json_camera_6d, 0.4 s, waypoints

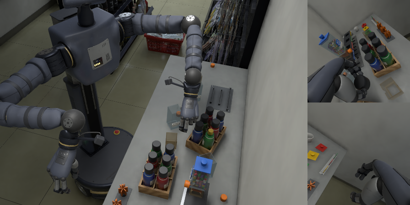R -279 268 913, -2 71 70, -36 65 -67, 38, tips 15 20 125, 23 74 125, 6 74 125, -10 40 66, -22 39 60. L 133 100 1211, -2 71 70, 13 -69 71, 31, tips 15 -22 124, 24 -69 125, 6 -69 125, -10 -41 57, -22 -41 51. Base. Camera 1927, 2 -71 -70
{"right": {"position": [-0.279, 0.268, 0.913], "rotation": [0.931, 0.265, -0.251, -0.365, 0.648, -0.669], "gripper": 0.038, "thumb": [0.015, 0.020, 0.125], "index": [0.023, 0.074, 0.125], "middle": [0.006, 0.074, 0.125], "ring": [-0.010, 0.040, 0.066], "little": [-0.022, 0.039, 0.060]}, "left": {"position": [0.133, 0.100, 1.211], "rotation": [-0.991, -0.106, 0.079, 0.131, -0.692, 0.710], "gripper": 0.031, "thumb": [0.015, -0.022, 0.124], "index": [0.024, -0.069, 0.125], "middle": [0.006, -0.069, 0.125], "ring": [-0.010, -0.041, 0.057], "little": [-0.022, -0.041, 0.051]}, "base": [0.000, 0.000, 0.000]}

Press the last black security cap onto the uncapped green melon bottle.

{"right": {"position": [-0.279, 0.268, 0.913], "rotation": [0.931, 0.266, -0.251, -0.365, 0.648, -0.669], "gripper": 0.038, "thumb": [0.015, 0.020, 0.125], "index": [0.023, 0.074, 0.125], "middle": [0.006, 0.074, 0.125], "ring": [-0.010, 0.040, 0.066], "little": [-0.021, 0.039, 0.060]}, "left": {"position": [0.239, 0.098, 1.220], "rotation": [-0.992, 0.075, -0.098, -0.123, -0.695, 0.709], "gripper": 0.016, "thumb": [0.017, -0.038, 0.120], "index": [0.022, -0.060, 0.123], "middle": [0.006, -0.062, 0.122], "ring": [-0.010, -0.043, 0.056], "little": [-0.021, -0.041, 0.052]}, "base": [0.000, 0.000, 0.000]}
